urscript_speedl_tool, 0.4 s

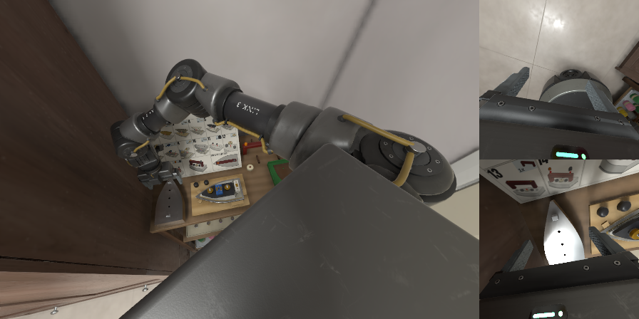R -307 629 319, 0 100 0, 98 0 21, 110. L -277 1039 -445, 0 100 0, -32 0 95, 110. Base. Head -40 55. Camera 1527, 0 82 57, 100 0 0

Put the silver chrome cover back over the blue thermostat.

speedl(in_tool([-0.035, -0.002, 0.017, 0.00, 0.00, 0.00]), a=5) # right
rq_move(0) # right
speedl(in_tool([0.000, 0.000, 0.000, 0.00, 0.00, 0.00]), a=5) # left
rq_move(0) # left
set_base([0.000, 0.000, 0.000])
set_head([0.00, 0.00])
